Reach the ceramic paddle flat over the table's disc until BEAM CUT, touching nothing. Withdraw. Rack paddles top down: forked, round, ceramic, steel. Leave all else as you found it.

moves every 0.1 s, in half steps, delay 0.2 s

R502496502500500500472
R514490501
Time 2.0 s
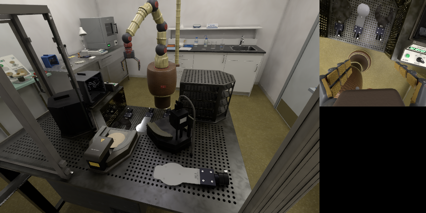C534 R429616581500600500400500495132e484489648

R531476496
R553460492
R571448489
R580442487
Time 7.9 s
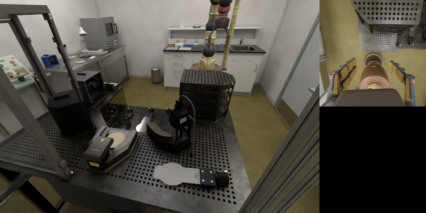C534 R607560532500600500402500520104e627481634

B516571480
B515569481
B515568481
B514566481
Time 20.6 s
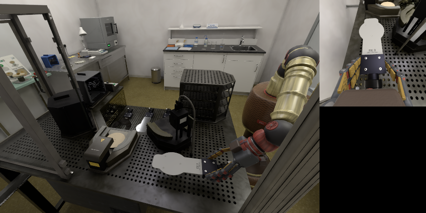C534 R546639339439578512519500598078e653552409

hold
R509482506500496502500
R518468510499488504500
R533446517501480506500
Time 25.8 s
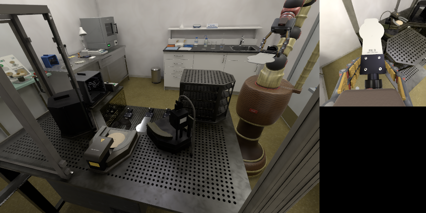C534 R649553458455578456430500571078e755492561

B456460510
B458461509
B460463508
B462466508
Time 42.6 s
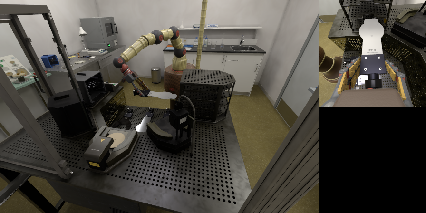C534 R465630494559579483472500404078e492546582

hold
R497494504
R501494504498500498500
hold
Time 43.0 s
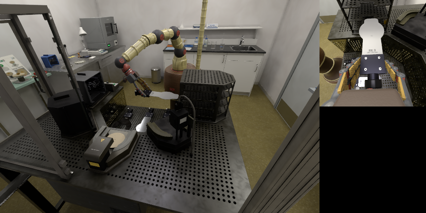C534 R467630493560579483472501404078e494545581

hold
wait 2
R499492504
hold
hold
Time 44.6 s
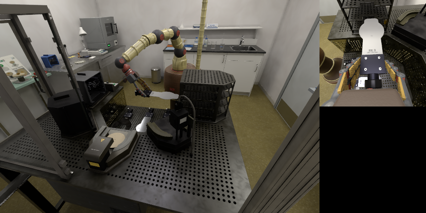C534 R468630493560578483472501404078e494545581

R585488494500498498500
R594490486
R600494479
R601494475
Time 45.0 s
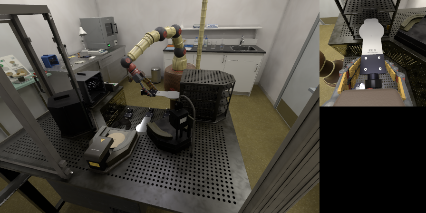C534 R481629493560578484473501404078e501540583

R600494477
R600494479
R598492478
R589492481
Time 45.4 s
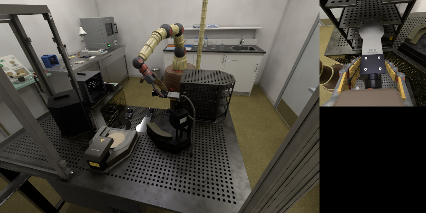C534 R500630488560578485474502404078e512535582

R579492483
R564494486
R553494490
R536502495
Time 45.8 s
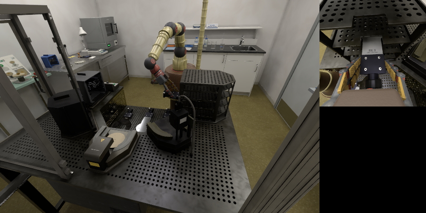C534 R523630482560578485474502404078e521532581

R521508498
R506506501
hold
R497496504500500500500
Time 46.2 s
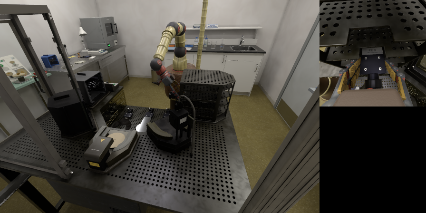C534 R532632479561578485474502403078e525533579

Re501522496
Re501522496
hold
hold
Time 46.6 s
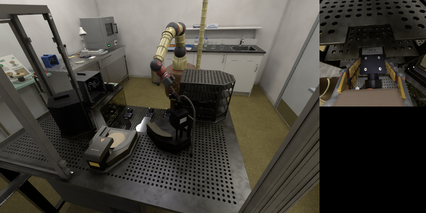C534 R532632479561577484474501403078e525534580

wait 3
R499494504498500498500
hold
hold
R499492504500500500500
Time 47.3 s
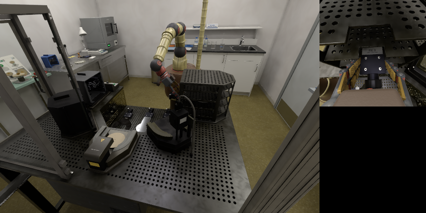C534 R532632479561577484474501403078e525534580

R499492504498500498500
hold
hold
hold
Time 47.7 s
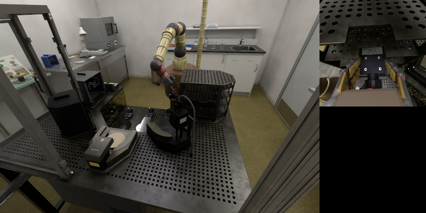C534 R532632479561577484474501403078e525534580

R499496504500500500526
hold
hold
hold
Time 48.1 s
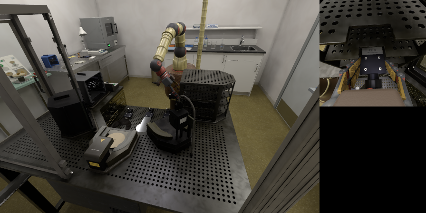C534 R532632479561577484474501403078e525534580

hold
hold
hold
hold
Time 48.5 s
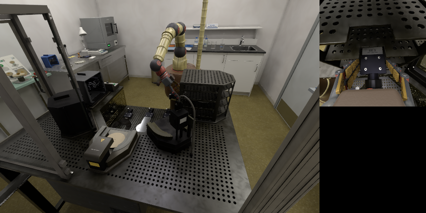C534 R532632480562577484474501403094e525534580

R497492504500500502500
R484476507502500502500
R467458512
R444446518
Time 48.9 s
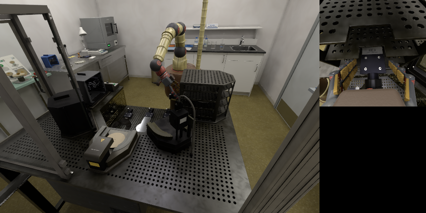C534 R531631480561577484474501403104e525534580

R426444522
R418454525500504500500
R423474528502508500500
R433496532502514500500
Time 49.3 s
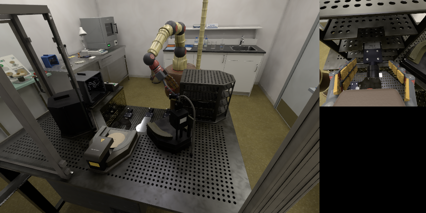C534 R521622482561578484474501404104e521531583

R436512534500518502500
R428526543500524502500
R417534549500530500500
R410538552500534500500
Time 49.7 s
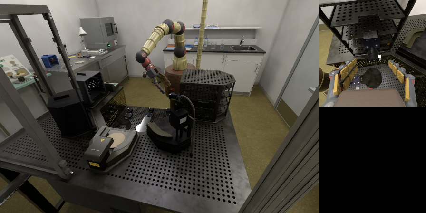C534 R503622490558578477462501407104e516529588

R410540552500534500500
R413542550500534500500
R413546550500534502500
R415548551498536502500
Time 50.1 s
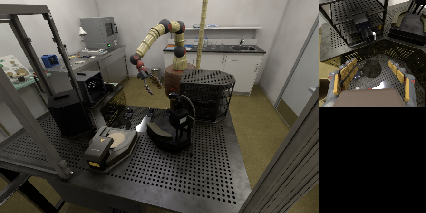C534 R485631500552577464441502419104e510529596

R415552549498536500500
R419558547498536500500
R422562546496538499500
R426564545496538499500
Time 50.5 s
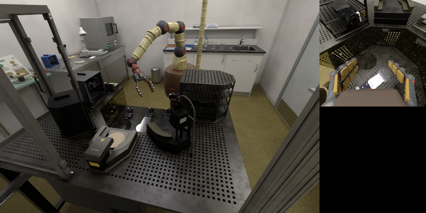C534 R466642511541576450422501438104e505531603

R430568547496538499500
R431568552498538502500
R432566556500538502500
R432564556502536502500
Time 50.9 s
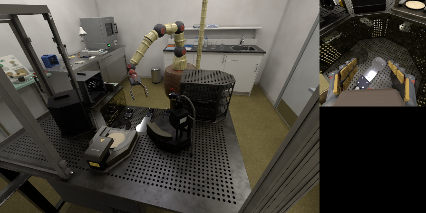C534 R450657521527574439408501461104e499537609

R434564558502536502500
R434562558502536502500
R435562561504536503500
R435562563504536503500
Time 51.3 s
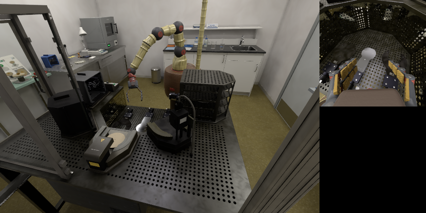C534 R435671533509575434401501487104e494544614

R437558561504534503500
R447552553504530503500
R457546541504524503500
R472554527504518501500
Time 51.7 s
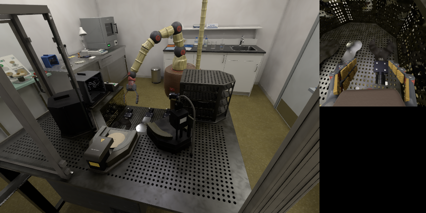C534 R421685546493576436401501512104e490552618

R482558517502512500500
R494556509
R500542502
R502520498
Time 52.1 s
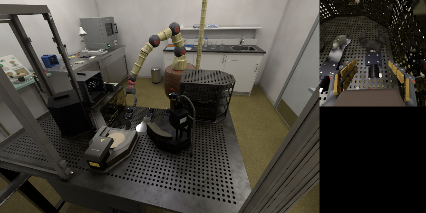C534 R415697552486577438403501523104e486560620

hold
hold
R504496501
hold
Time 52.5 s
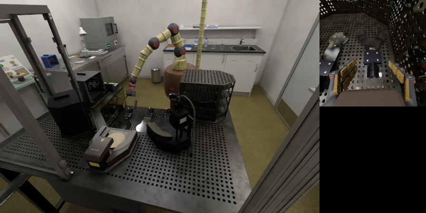C534 R415702552485577438403500523104e485565619

R502496500
R502496498
hold
hold
hold
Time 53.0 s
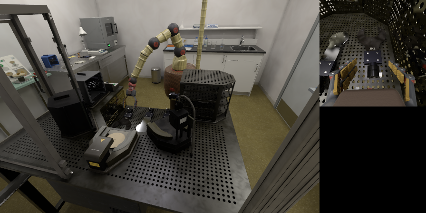C534 R415702552485577438403500523104e485565619

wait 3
R500514488
R498534477
R497544473500498500500
R495542475
R496536477
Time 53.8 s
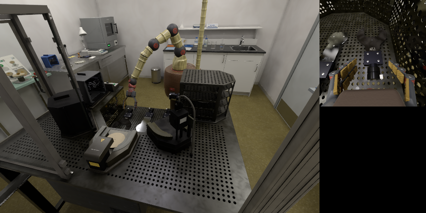C534 R415706549486577438403500523104e484569617

R500530482500500502500
R500516490
hold
hold
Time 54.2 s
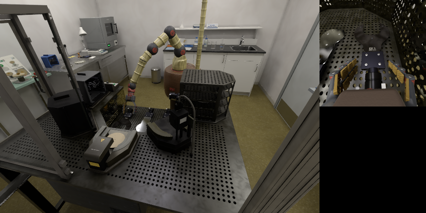C534 R413714544486577438402501522104e481577614

hold
R504496501500500500460
R504496501500500500460
R502496500500500500460
